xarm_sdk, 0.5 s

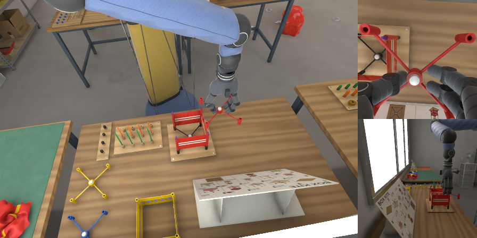R 730 -98 214, 1 0 -100, 42 91 1, 30, tips 0 -27 176, 15 25 178, -15 26 178. Base. Camera 1110 -499 869, -53 27 -80, 53 85 -7
arm.set_servo_cartesian([729.7, -97.5, 213.6, 179.7, 0.8, 155.0])
arm.set_gripper_position(166)
arm.move_thumb(0.0, -26.6, 176.3)
arm.move_index(15.2, 25.3, 178.0)
arm.move_middle(-15.2, 26.1, 177.8)
base.move(0.0, 0.0, 0.0)

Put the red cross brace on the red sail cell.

arm.set_servo_cartesian([687.4, -212.5, 217.7, 180.2, 0.4, 155.0])
arm.set_gripper_position(83)
arm.move_thumb(0.0, -14.7, 172.3)
arm.move_index(15.2, 15.3, 175.4)
arm.move_middle(-15.2, 16.3, 175.2)
base.move(0.0, 0.1, 0.0)
